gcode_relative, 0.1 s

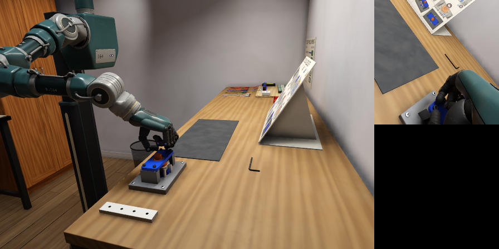R 537 -348 52, 7 5 -100, 88 48 9, 5, tips 17 33 106, 18 62 108, 6 44 74, -10 40 66, -22 39 60. Base. Camera 832 -896 318, -35 89 -30, 94 35 -6

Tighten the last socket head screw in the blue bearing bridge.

G91 G1 X0.0 Y0.0 Z0.0 A0.0 B0.0 C0.0 S4.2
M100 (thumb) 0.0 1.2 0.0
